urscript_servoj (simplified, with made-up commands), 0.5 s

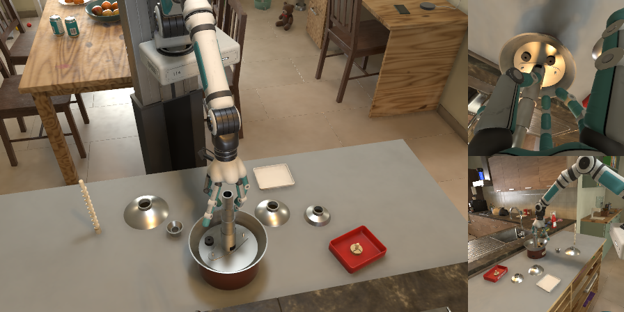R joints 13 44 87 -3 37 -59, 701 -155 213, 20 -8 -98, 65 76 7, 36, tips 0 -26 147, 113 -37 129, 15 21 147, -15 21 146, -112 -37 130. Torso joints 839. Base. Camera 1384 -542 1096, -64 38 -67, 51 86 0
servoj([0.2254, 0.7642, 1.5161, -0.0598, 0.6497, -1.0380])
rq_move(197)
set_thumb([0.000, -0.026, 0.147])
set_index([0.113, -0.037, 0.129])
set_middle([0.015, 0.021, 0.147])
set_ring([-0.015, 0.021, 0.146])
set_little([-0.112, -0.037, 0.130])
set_torso([0.839])
set_base([0.000, 0.000, 0.0000])

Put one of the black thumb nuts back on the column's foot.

servoj([0.2246, 0.8967, 1.4945, -0.0704, 0.5377, -1.0216])
set_thumb([0.000, -0.026, 0.146])
set_middle([0.015, 0.022, 0.146])
set_little([-0.113, -0.037, 0.129])
